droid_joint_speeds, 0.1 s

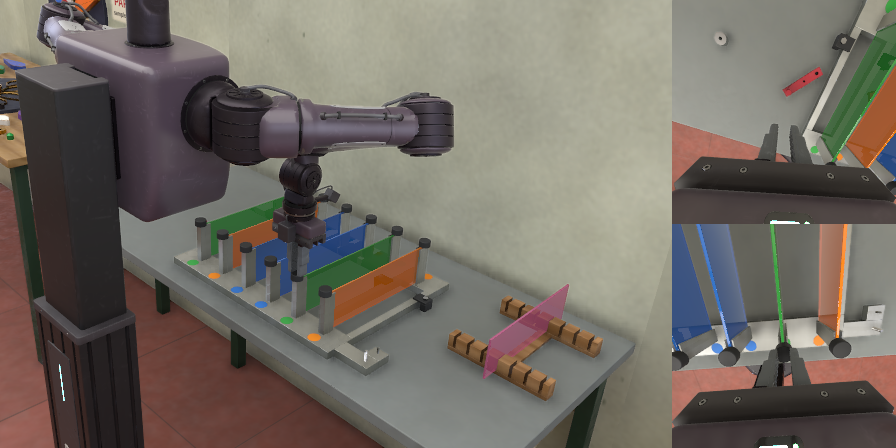R joints 90 36 -114 128 -71 -14 0, 306 -116 138, 0 0 -100, 1 -100 0, 16. L joints 110 77 -124 116 -75 -3 -37, 383 359 182, 0 0 -100, 26 -97 0, 16. Torso joints 782. Base. Camera -628 -1069 891, 66 61 -44, 69 -72 6

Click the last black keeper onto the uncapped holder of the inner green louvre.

[-0.06, 0.02, -0.04, -0.05, 0.05, -0.05, -0.08, 0.85, -0.01, -0.03, 0.00, -0.03, 0.01, 0.02, 0.00, 0.85, -0.002, 0.000, 0.000, 0.00]
